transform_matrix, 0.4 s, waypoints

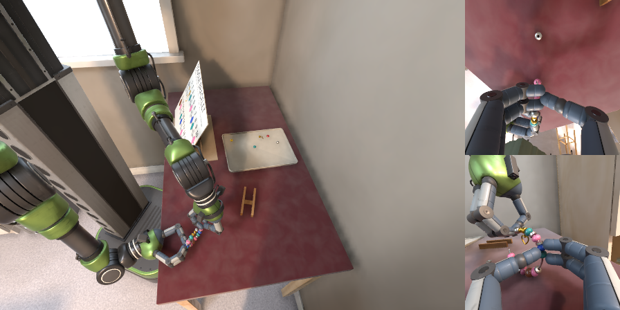R 442 -153 49, 96 26 13, 26 -96 -2, 4, tips 0 -11 128, 12 9 131, -12 11 130. L 466 -84 63, -14 -12 -98, 97 -22 -11, 0, tips 0 6 128, 12 -5 130, -12 -4 130. Base. Camera 625 -303 732, -20 61 -77, 94 35 2
right matrix: -0.122 0.262 0.957 0.442 -0.053 -0.965 0.258 -0.153 0.991 -0.019 0.131 0.049; gripper: 0.004; thumb: 0.000 -0.011 0.128; index: 0.012 0.009 0.131; middle: -0.012 0.011 0.130
left matrix: 0.207 0.969 -0.139 0.466 0.968 -0.223 -0.117 -0.084 -0.144 -0.110 -0.983 0.063; gripper: 0.000; thumb: 0.000 0.006 0.128; index: 0.012 -0.005 0.130; middle: -0.012 -0.004 0.130
base: 0.000 0.000 0.000

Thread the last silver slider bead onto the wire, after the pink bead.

right matrix: -0.122 0.262 0.957 0.442 -0.052 -0.965 0.258 -0.152 0.991 -0.019 0.131 0.049; gripper: 0.000; thumb: 0.000 -0.008 0.127; index: 0.012 0.008 0.130; middle: -0.012 0.003 0.124
left matrix: 0.205 0.969 -0.139 0.466 0.968 -0.222 -0.118 -0.088 -0.145 -0.110 -0.983 0.065; thumb: 0.000 0.005 0.127; index: 0.012 -0.005 0.129; middle: -0.012 -0.004 0.129
